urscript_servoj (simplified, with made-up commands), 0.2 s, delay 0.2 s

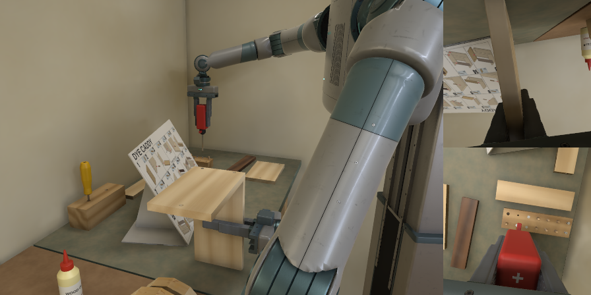R joints 68 78 -82 85 88 -75 -67, 515 -644 199, 1 2 -100, 96 -30 0, 42. L joints 31 31 -117 114 -73 -94 105, 404 61 120, 96 -27 -1, 27 96 1, 15. Torso joints 866. Base. Camera 318 790 538, 7 -95 -30, -100 -8 0
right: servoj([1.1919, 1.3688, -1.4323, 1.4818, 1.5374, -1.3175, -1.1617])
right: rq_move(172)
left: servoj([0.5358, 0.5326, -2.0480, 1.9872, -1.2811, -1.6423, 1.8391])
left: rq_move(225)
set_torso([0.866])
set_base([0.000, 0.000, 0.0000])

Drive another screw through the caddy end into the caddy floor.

right: servoj([1.1767, 1.3522, -1.4384, 1.4747, 1.5283, -1.3053, -1.1707])
right: rq_move(192)
left: servoj([0.5374, 0.5333, -2.0482, 1.9902, -1.2763, -1.6405, 1.8325])
left: rq_move(255)
set_base([0.000, 0.000, 0.0004])
